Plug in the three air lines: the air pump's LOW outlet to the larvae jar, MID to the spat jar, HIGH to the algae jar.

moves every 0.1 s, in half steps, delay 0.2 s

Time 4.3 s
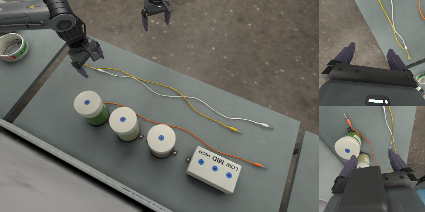C567 R434678373506600501554496584094e370584338 L498682428498600492408495462094e512588501

hold
B501501498
B502502493
B504504485
B506507478
B508509470
B509511464
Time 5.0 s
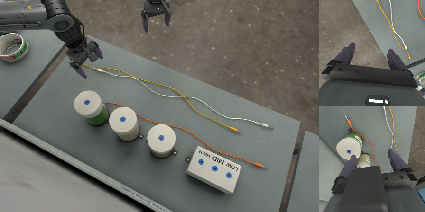C567 R432678372506600501557496582094e368584339 L498682426497600492406495465094e514588499

B511513457
B513515451
B515517446
B517518440
B518519435
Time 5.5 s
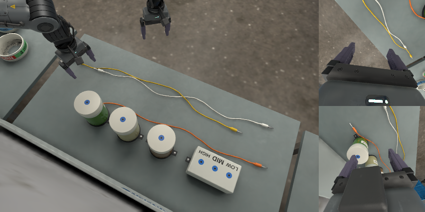C567 R421678371506600500571496571094e352584351 L496682412496600493402495483094e525588480

B519521431
B520522427
B521522424
B522523422
B523524420
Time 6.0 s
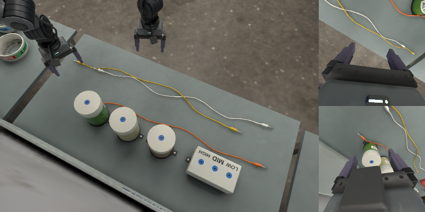C567 R407679373506600499586496552094e337584367 L490682394495600494400495507094e534588456

B523524419
B523524418
B523524418
B523523419
B522523421
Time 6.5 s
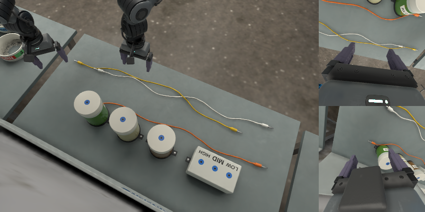C567 R389678380505600497598496520094e320584402 L474682372493600496409495540094e536588413

B521523422
B521522425
B520521429
B519520433
B517519437
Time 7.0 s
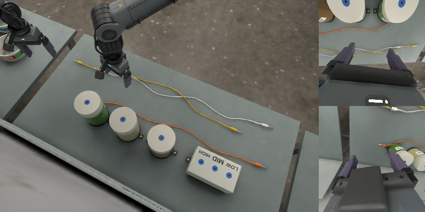C567 R376678391504600495599496490094e316584432 L455682358492600499424495565094e526588379

B515517443
B514515448
B513514454
B511512460
B509510467
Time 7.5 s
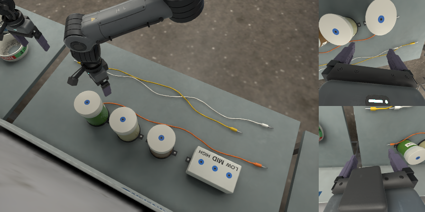C567 R369678400503600495595496471094e319584450 L440682353492600500439495579094e515588361

B507508474
B505506481
B503504488
hold
hold
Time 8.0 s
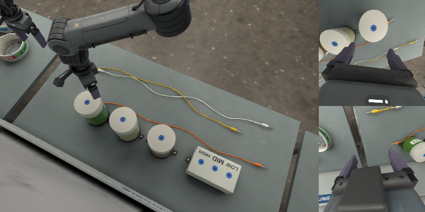C567 R366678406502600495592496461094e322584462 L432682351492600501447495585094e506588350

hold
hold
R504500493501506499460 L521500490497490500460
R510500487501514499460 L547500479493478499460
R517500480501520496460 L575498468490472499460
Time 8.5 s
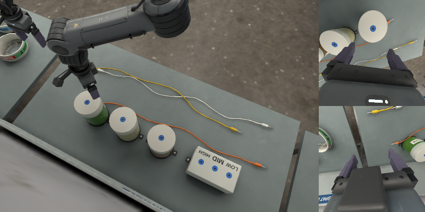C567 R366678406502600495591496460094e322584463 L432682351492600501447495585094e506588349

R518500476501522496460 L589498462489468497460
R520500472503522497460 L598498456489466497460
R518500470503522497470 L599498458489466497470
R520500472503524497500 L599496458487466499500
R518500473503524497500 L598496459487468499500
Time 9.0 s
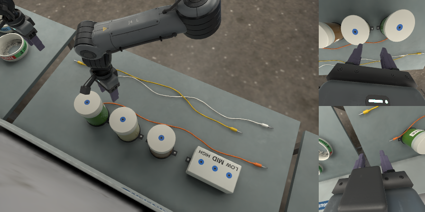C567 R371678399504600496582494443038e323584455 L455682341495599489425504566046e524588347

R520500472501522496500 L599496458489468497500e574490511
R520500472501522496500 L599496458489466497500e571488514
R518500473501522496500 L599496458489466497500e571490517
R520502475503522497500 L601498459489466497500e568492520
R520502472503524497500 L599498461489466497500
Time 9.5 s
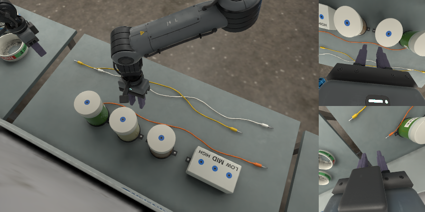C567 R376678392507600497567493426030e326585446 L482681330503597477408511537030e546586350

R520502472501524496500 L599496458489466497500
R518502473501522496500 L598496459487466499500
R518504473503522497500 L599498461487466499500
R520504472503522497500 L602498461489468497500
R520502472501522496500 L601498459489468497500e544496527
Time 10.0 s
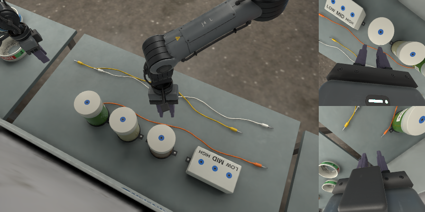C567 R382679383510599498547493412030e329587436 L513680317514594468401515501030e567584358

R520504472503522494500e511502475 L599500461489466497500e540496526
R518506473504524496500 L599500461487466499500e537496526
R520506472503524497500 L599500461487466499500
R521508473501522496500 L601500462489466497500
R518508473501522496500 L598502462489466497500
